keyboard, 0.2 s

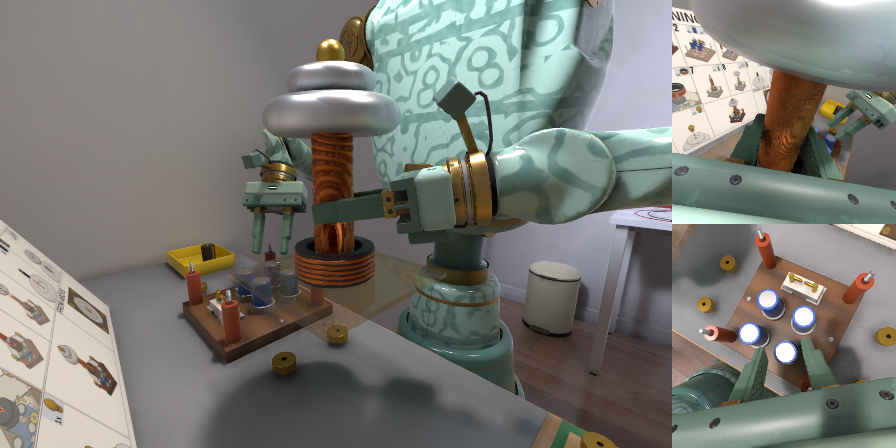R -122 166 531, -7 87 -50, -99 1 15, 40. L -5 60 328, -94 17 29, 30 1 95, 42. Base. Camera 1046, 0 23 97, 100 2 0

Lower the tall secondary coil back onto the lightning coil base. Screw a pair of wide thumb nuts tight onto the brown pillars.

R> a15 r23 w1 q7 L> a17 f1 w18 x10
